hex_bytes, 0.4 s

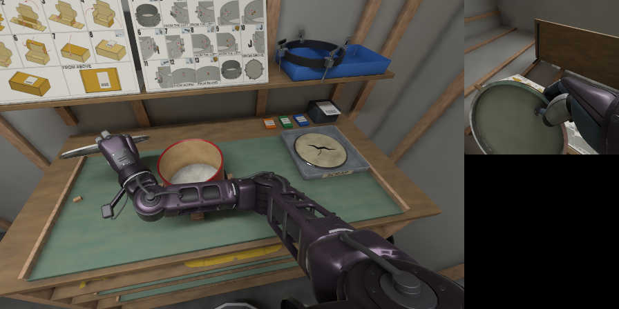R -303 313 341, -62 31 72, -20 -95 24, 0, tips 14 37 101, 20 46 104, 5 43 104, -9 36 47, -18 35 43. Base. Head -22 46. Camera 593, 0 72 69, 100 0 0

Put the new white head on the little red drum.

40572653A7FE6DF856FFF7EF7FF80D8008008007F87F67F3800800800800800800800800800800800
